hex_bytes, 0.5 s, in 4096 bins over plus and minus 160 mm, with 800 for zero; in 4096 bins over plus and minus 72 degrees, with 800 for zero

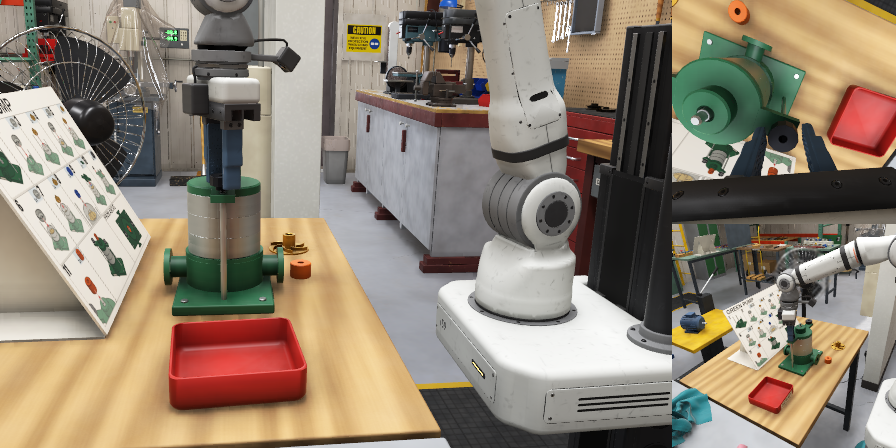R -136 141 773, 0 100 1, 57 0 -82, 38. Camera 319, 1 25 97, 100 -3 0

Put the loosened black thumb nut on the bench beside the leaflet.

8017F78097FF802807FFF
